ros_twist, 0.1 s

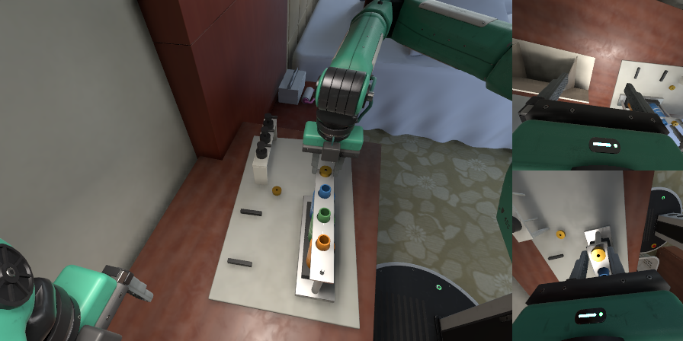R 445 -167 946, 0 0 -100, -100 -2 1, 37. L 663 252 1063, 0 0 -100, 0 -100 0, 110. Camera 472 227 1414, 22 -59 -78, -96 -26 -7

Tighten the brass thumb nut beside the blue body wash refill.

right_twist: {linear: {x: 0.000, y: -0.004, z: 0.000}, angular: {x: 0.00, y: 0.00, z: 2.04}}
right_gripper: {position: 0.037}
left_twist: {linear: {x: 0.000, y: 0.000, z: 0.000}, angular: {x: 0.00, y: 0.00, z: 0.00}}
left_gripper: {position: 0.110}
